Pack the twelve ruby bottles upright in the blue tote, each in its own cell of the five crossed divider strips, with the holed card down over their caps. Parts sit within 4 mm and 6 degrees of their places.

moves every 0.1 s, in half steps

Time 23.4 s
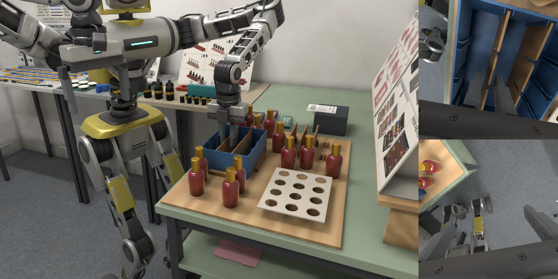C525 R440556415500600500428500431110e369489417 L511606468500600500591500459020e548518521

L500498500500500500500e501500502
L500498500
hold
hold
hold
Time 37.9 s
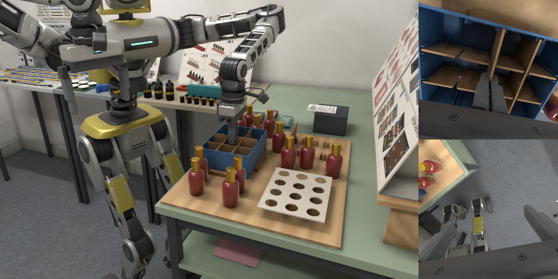C525 R440556415500600500428500431110e369489417 L515605466500600499459500409002e550523524

L500514500
L500506500500500500518
L500500500
L500498500
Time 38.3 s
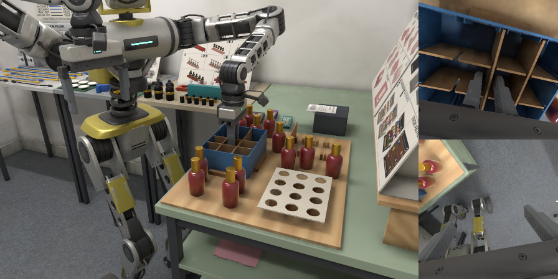C525 R440556415500600500428500431110e369489417 L515606466500600499459500409020e550524524

hold
hold
hold
L500476500e497478503
L503452501500498500500e499468512
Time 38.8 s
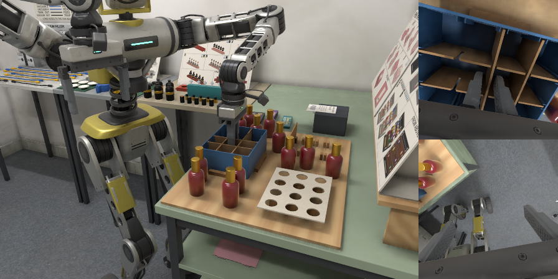C525 R440556415500600500428500431110e369489417 L515604466500600499459499409020e550523524

L520432506500482500500
L541428512500462500500
L557448518501446502500
L566474521503436501500
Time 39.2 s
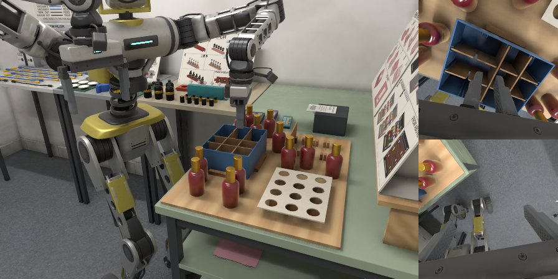C525 R440556415500600500428500431110e369489417 L521591468500600499477499403020e551517533

L573490522502432499500
L573498522500432500500e504500542
L574500524500432500500e501498537
L573500522500432500500
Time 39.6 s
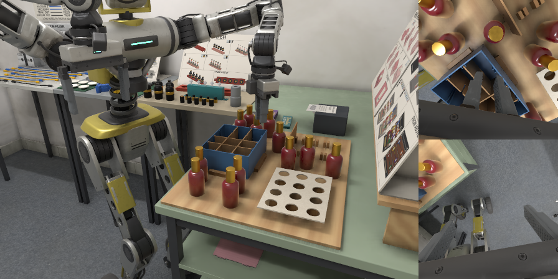C525 R440556415500600500428500431110e369489417 L539589473500600500533500406020e552517542

L573500522502432499500
L572502523502432499500
L572508523500432500500
L569516522500434500500
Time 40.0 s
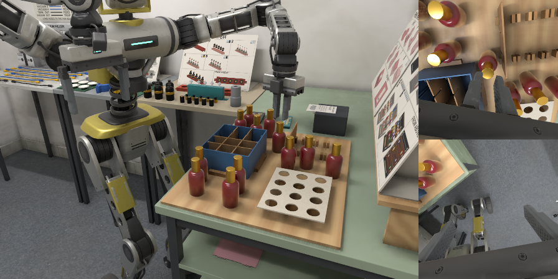C525 R440556415500600500428500431110e369489417 L554590478499600500575500434020e552519548

L557534518502446499500
L541550512501462497500
L520540506499482498500
L507518501e500500496
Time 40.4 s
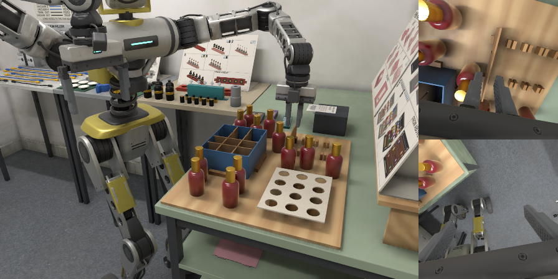C525 R440556415500600500428500431110e369489417 L563598481500600500591500459020e553523549

L500504500
L499500498500500500500
L500500500
hold
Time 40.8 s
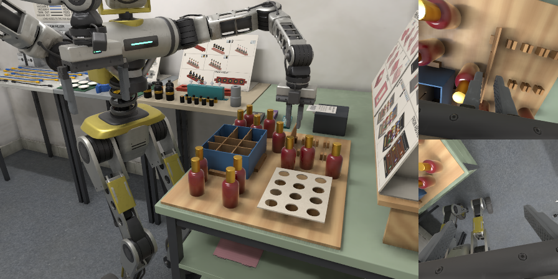C525 R440556415500600500428500431110e369489417 L563599481500600500591500459020e553522549

L500502500500500500493
L498514501500496500500
L499528503500494500500
L499538503
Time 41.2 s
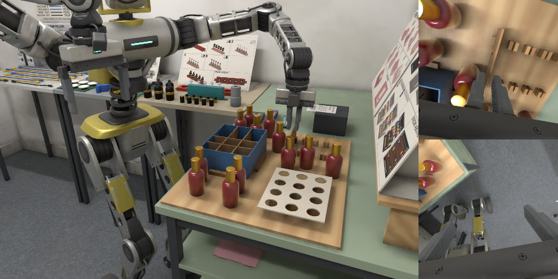C525 R440556415500600500428500431110e369489417 L563601481500600500592500461013e553523548

L501538502
L500524500
L500510500499500498487
L500504500
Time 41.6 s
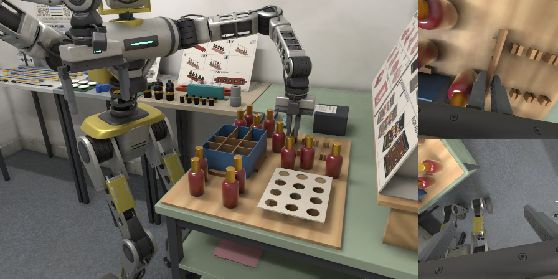C525 R440556415500600500428500431110e369489417 L564607481500600500592500461003e553525547

L498504501
hold
L498504501501498502500
hold
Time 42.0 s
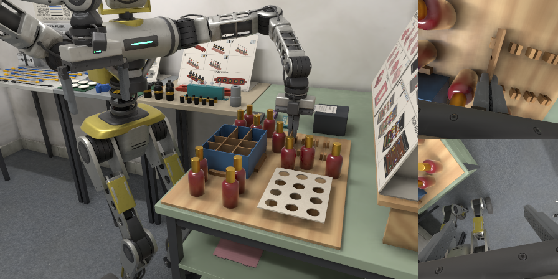C525 R440556415500600500428500431110e369489417 L564607481500600500592499461002e553525548

hold
L498484501
L498460501
L498426501
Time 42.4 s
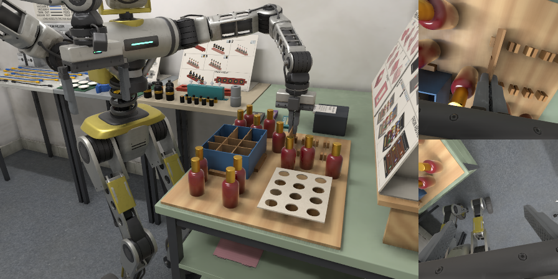C525 R440556415500600500428500431110e369489417 L564604481500600500592500461002e553524549

L496402500
L491390500500506500500e491456513
L484392498500518500500
L467416495500538500500
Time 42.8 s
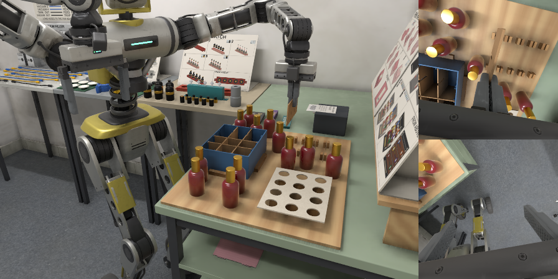C525 R440556415500600500428500431110e369489417 L561579481500600499588499453002e551516552

L449448494502554499500
L442474493502562499500
L440488494501564502500
L440496494501564502500
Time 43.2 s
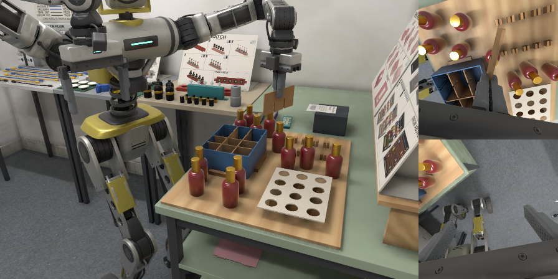C525 R440556415500600500428500431110e369489417 L550574480500600500563500422002e550513552

L440500494500564500500e499492487
L440502494500562500500e499490487
L442500493501562502500e500494485
L442502493501564502500e500498480
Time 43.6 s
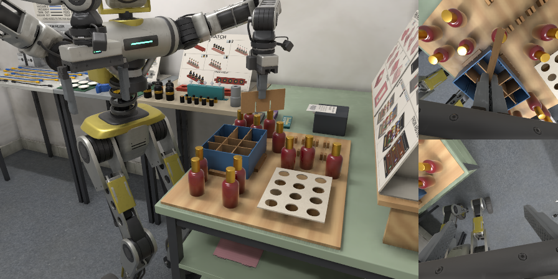C525 R440556415500600500428500431110e369489417 L536574478500600500515500401002e550512549

L440502494500564500500e500496480
L440508494498562501500e499498478
L442516493499560503500
L454532495501548502500
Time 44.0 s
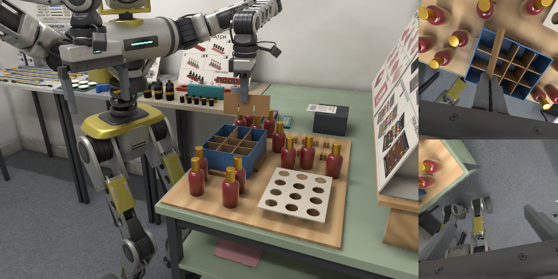C525 R440556415500600500428500431110e369489417 L523576477500600500470500405002e550512544

L468542497500534500500
L484534498500518500500
L496518500
hold
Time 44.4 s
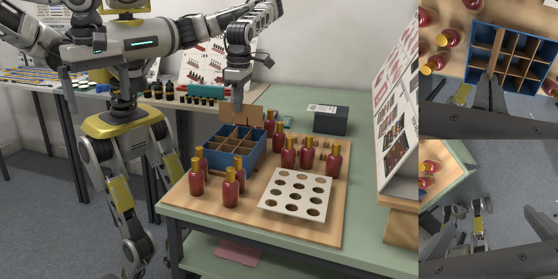C525 R440556415500600500428500431110e369489417 L520582477500600500459500409002e551514541

hold
hold
L500518500
L500536500
L500542500
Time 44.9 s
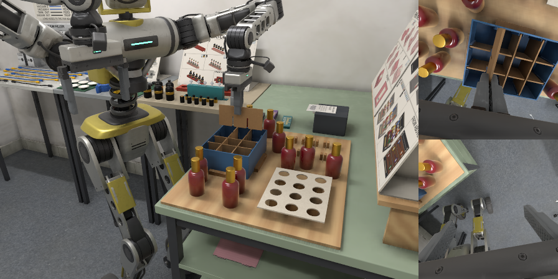C525 R440556415500600500428500431110e369489417 L520586477500600500459500409002e551516540

L500536500
L500544500
L500554500e504518489
L500558500e503520488
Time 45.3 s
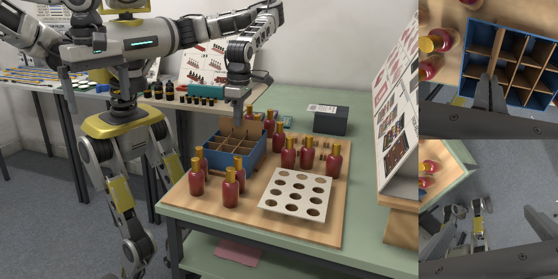C525 R440556415500600500428500431110e369489417 L520596477500600500459500409002e552520538

L500556500e503522488
L500542500
L500526500
L500514500
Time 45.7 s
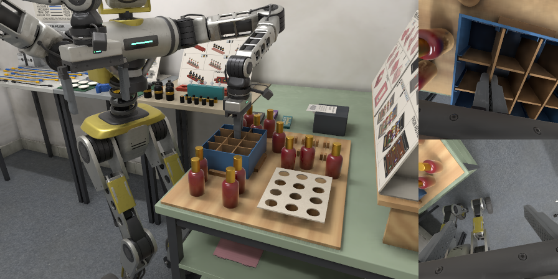C525 R440556415500600500428500431110e369489417 L520605477500600500459500409002e552524536

L500506500500500500518
L500500500
L500498500
hold
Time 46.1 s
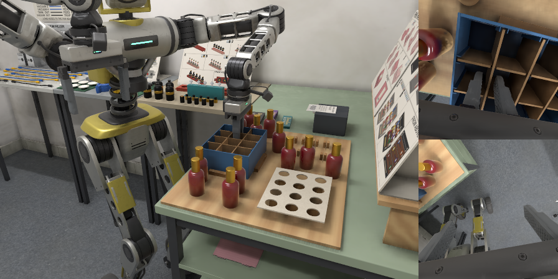C525 R440556415500600500428500431110e369489417 L520606477500600500459500409020e552525536

hold
hold
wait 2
L500480500
L503456501500500500503
